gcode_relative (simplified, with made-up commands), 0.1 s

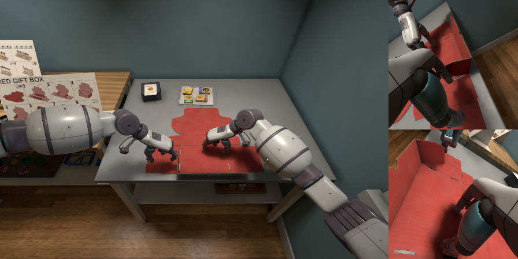R 621 -104 23, 0 1 -100, 25 97 1, 45, tips 22 13 153, 21 104 155, 8 54 92. L 541 141 66, 0 6 -100, -13 99 6, 45, tips 20 -12 152, 21 -102 153, 9 -54 93. Base. Head 0 48. Camera 102 0 747, 67 0 -74, 0 -100 0

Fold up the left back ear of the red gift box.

T1 G91 G1 X0.0 Y0.0 Z0.0 A0.0 B0.0 C0.0 S46.1
T2 G91 G1 X17.1 Y1.3 Z0.5 A-1.7 B-0.3 C-0.3 S35.4
T2 M100 (thumb) 1.2 -4.0 -8.0
T2 M100 (index) 1.1 2.7 -5.7
